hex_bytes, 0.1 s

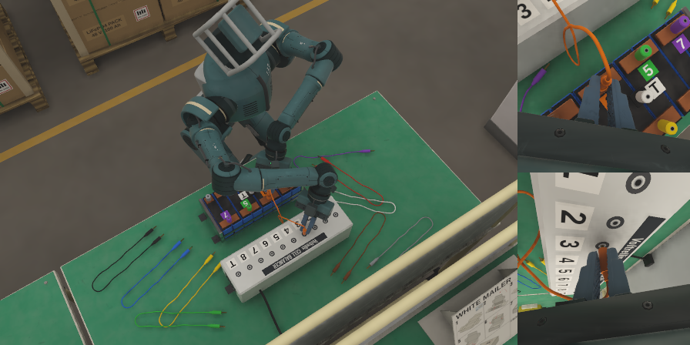R 90 1471 565, -27 82 -51, 87 -1 -49, 10. L -26 1463 707, -17 82 -55, -96 0 29, 10. Base. Camera 1617, -4 88 47, 100 4 0

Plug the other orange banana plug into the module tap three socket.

8287FE837800800800FEE7DD802831800800800FFF800800800
